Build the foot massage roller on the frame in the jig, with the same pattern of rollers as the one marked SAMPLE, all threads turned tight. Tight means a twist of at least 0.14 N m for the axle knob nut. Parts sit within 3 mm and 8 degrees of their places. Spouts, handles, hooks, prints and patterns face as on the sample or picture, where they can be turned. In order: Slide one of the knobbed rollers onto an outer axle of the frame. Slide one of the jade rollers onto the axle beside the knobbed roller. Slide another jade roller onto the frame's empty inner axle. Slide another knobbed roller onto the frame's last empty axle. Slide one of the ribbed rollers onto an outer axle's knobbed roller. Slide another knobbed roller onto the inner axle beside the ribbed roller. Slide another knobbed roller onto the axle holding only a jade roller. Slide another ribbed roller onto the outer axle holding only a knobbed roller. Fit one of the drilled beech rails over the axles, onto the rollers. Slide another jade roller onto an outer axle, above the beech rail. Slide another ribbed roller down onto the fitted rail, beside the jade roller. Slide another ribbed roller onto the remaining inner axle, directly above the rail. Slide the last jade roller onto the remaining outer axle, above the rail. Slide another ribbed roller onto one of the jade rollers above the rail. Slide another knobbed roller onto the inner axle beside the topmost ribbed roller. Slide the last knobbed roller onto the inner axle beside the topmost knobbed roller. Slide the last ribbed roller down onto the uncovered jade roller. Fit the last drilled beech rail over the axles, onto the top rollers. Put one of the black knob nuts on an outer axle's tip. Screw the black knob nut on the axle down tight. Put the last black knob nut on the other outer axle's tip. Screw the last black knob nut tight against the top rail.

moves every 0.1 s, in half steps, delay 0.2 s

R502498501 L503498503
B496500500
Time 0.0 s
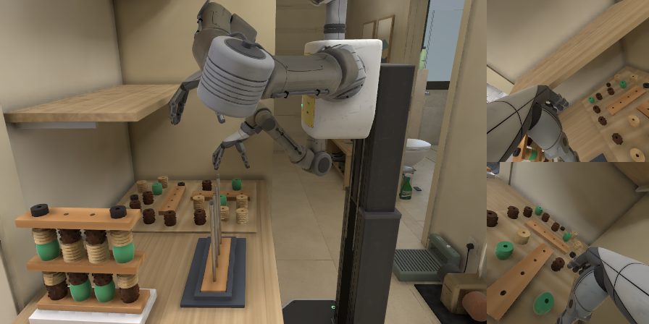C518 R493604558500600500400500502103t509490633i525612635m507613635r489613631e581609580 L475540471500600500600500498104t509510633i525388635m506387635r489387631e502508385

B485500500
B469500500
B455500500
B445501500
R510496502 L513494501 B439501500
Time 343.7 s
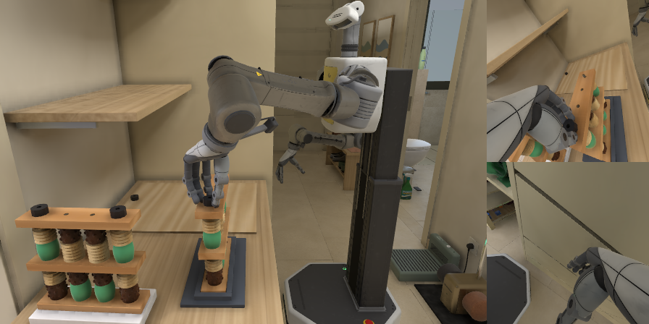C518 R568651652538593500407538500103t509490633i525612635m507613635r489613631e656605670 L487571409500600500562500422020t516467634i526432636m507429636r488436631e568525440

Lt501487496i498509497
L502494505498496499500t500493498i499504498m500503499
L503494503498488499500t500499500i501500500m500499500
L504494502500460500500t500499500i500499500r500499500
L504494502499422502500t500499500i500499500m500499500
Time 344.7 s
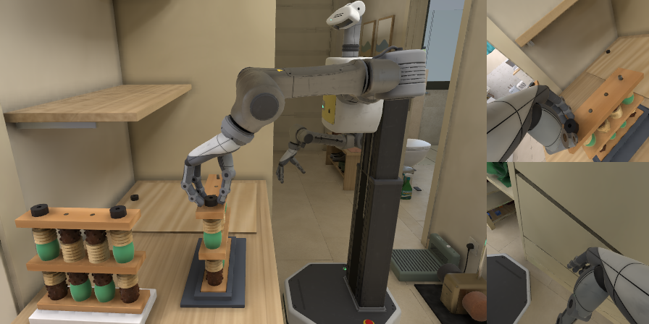C518 R568651652538593500407538500103t509490633i525612635m507613635r489613631e656606670 L487570409502600499600498495028t515471634i526427636m507426636r488433631e592506437

L500500504501418503500
L503500503499416502500
L502498501497412501500i500501500
L500496500497402501500
L499496502499392502500
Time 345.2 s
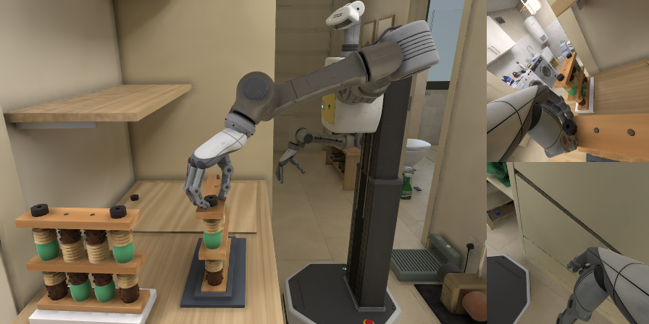C518 R568651652538593500407538500103t509490633i525612635m507613635r489613631e656606670 L487570410501600500577499564033t515474634i525424636m507425636r488425631e593501438

L499498502499388502500e422606497
L501498503498392499500
L500496504499416497500
L502498505500444496500
L505498504499472497500
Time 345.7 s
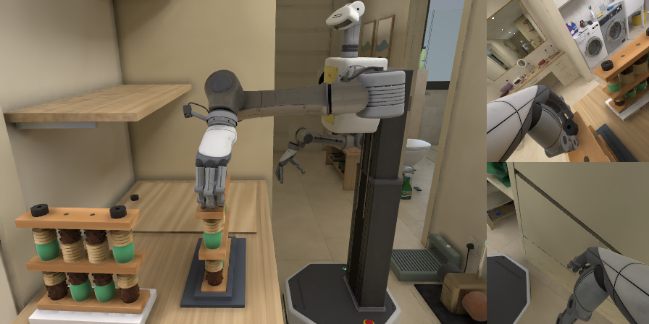C518 R567652652538593500407538500103t509490633i525612635m507613635r489613631e656606670 L486570409499600500497500600033t515474634i525425636m507425636r488425631e577524438

hold
hold
hold
L501496503500508500500t500499501i500504500m500503500r500502500
L504496502500520500500t501495501i500507500m500506500r500505500
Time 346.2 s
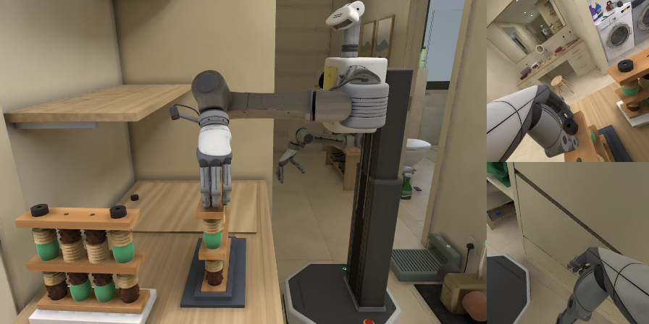C518 R568651652538593500407538500103t509490633i525612635m507613635r489613631e656606670 L487570410500600500485500599033t515474634i525425636m507425636r488425631e573527439

L506496501500554500500t501492500i500510500r500508500
L505498503500590500500t502490499i499502499m500500499r500510500
L506496505500610500500t500498499i499502499m500501499r500505500
L506496505500612500500t501491498i499507498m499504499r500504500e574382506
L505496504502610501500t501485495i499514496m499508498
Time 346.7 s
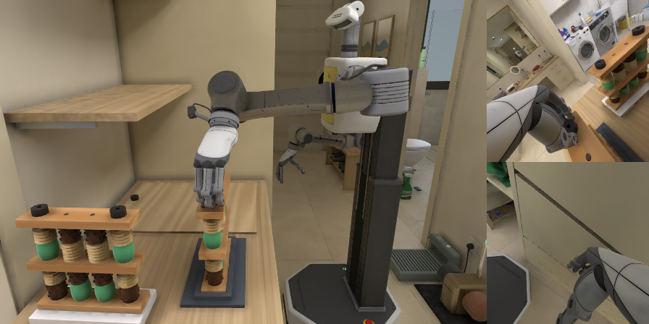C518 R568651652538593500407538500103t509490633i525612635m507613635r489613631e656606670 L487571409501600500539500592023t515468635i525430636m507428635r488435631e587515436

L503496503502604501500t502479493i498517495m500509497
L502494501501596503500t501480493
L503494499501584503500t501481494
L504494500501578503500t501480493i498514495
L502494501500584500500t501480493
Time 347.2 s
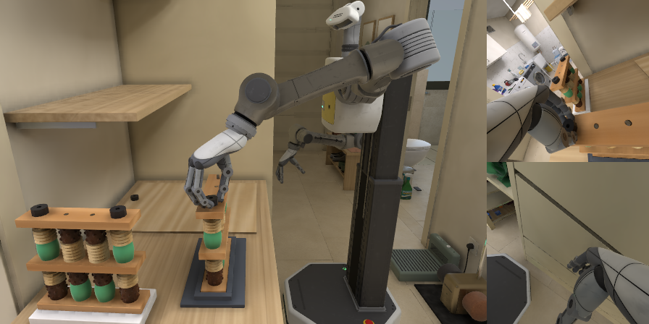C518 R567652652538593500407538500103t509490633i525612635m507613635r489613631e656606670 L487571409501600500596499528020t516467634i526432636m507429635r488437631e594498439

L502494501500590500500t501480493
L502494501502598501500t501480494
L503494499502606501500t501479494
L502494501502598501500t501480494
L500494504501574498500t501480493
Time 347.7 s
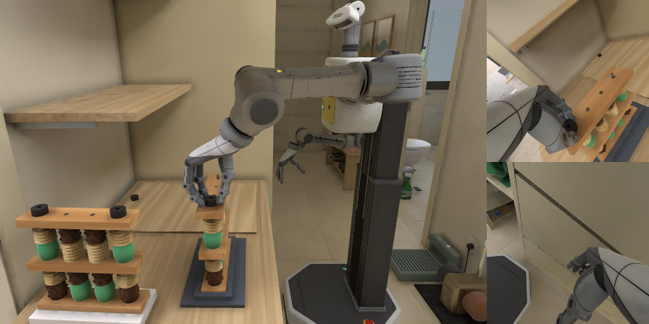C518 R568651652538593500407538500103t509490633i525612635m507613635r489613631e656606670 L488571409500600499586500449020t516467634i526432636m507429635r488437631e583519436

L502494505499544497500t501480493i497515495
L504494506499520497500t501480493
L505494504t501480493
Lt501480493
Lt501479493i498514496
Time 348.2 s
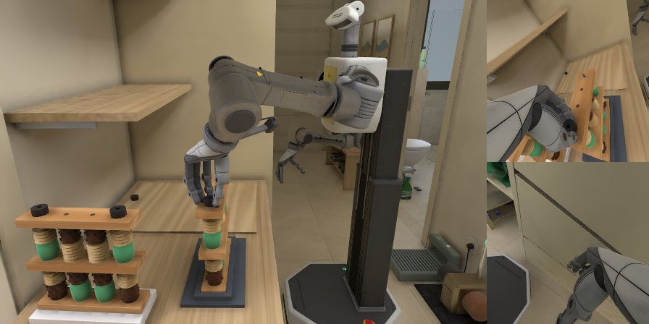C518 R568651652538593500407538500103t509490633i525612635m507613635r489613631e656606670 L487571409500600500562500421020t516467634i526432636m507429635r488437631e568526440

L500494504500496500500t500489497i499507498m500504499
L500494504500490500500t500499500i500500499m500501500
L504494502500464500500t500501500i500499500m500499500r500499500
L506494501500426500500i500499500e604454475
Re499502497 L505496503499398502500i500499500m500499499r500498500
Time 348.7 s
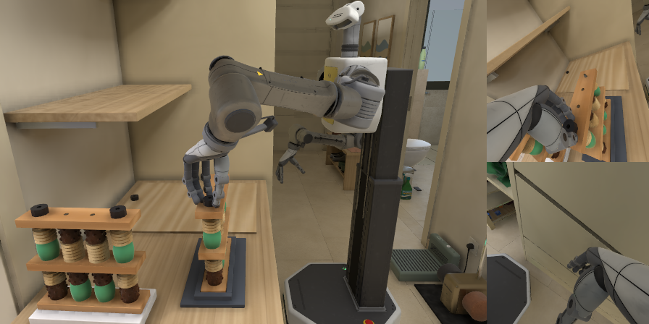C518 R567652652538593500407538500103t509490633i525612635m507613635r489613631e656606670 L487570409501600500570499429024t515470635i526431635m507429636r488437631e572525439

L506496505499390502500t500500499i499500500m500498500r500498500
L502496505501396503500t499504500i499497499m500495500r500495500
L501502507501408503500i499495499r500492500
L499502506501416503500i499495499r500491500
L500500504499418502500i499499500m499500500
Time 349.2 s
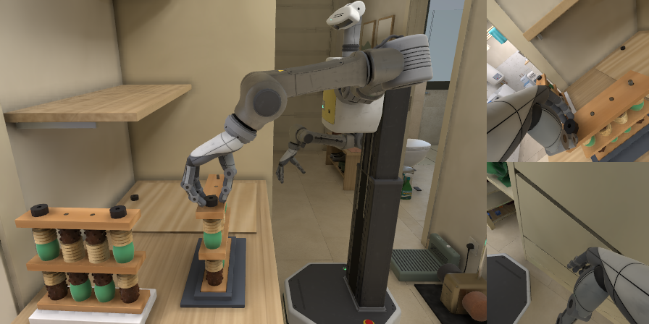C518 R568652652538593500407538500103t509490633i525612635m507613635r489613631e656606670 L487570409501600500600499509031t515472634i525426635m507424635r488431631e593501438

L503500503499416502500m500502500
L503498503497414503500m500502500
L501498503497404501500
L500496500499392502500
L498498499499388502500
